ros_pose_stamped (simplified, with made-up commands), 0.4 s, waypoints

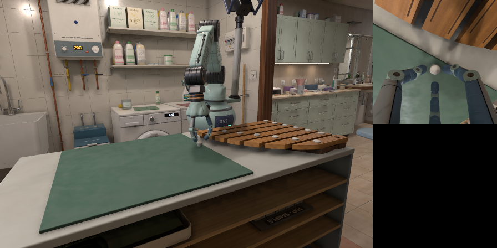R 443 -392 48, 8 0 -100, 100 1 8, 39, tips 0 -27 146, 23 14 147, -24 14 147. Base. Camera 1191 -820 294, -88 43 -21, 45 89 -3
pose: {position: {x: 0.4426, y: -0.3916, z: 0.0479}, orientation: {x: 0.704, y: 0.709, z: 0.027, w: 0.029}}
gripper: {position: 0.0386}
thumb: {thumb_x: 0.0000, thumb_y: -0.0274, thumb_z: 0.1465}
index: {index_x: 0.0232, index_y: 0.0136, index_z: 0.1470}
middle: {middle_x: -0.0238, middle_y: 0.0138, middle_z: 0.1468}
base: {forward: 0.0000, left: 0.0000, turn_left: 0.000}

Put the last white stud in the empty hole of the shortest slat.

pose: {position: {x: 0.4446, y: -0.3912, z: 0.0264}, orientation: {x: 0.704, y: 0.709, z: 0.025, w: 0.027}}
gripper: {position: 0.0389}
thumb: {thumb_x: 0.0000, thumb_y: -0.0280, thumb_z: 0.1473}
index: {index_x: 0.0234, index_y: 0.0136, index_z: 0.1470}
middle: {middle_x: -0.0233, middle_y: 0.0142, middle_z: 0.1467}
base: {forward: 0.0000, left: -0.0001, turn_left: 0.000}
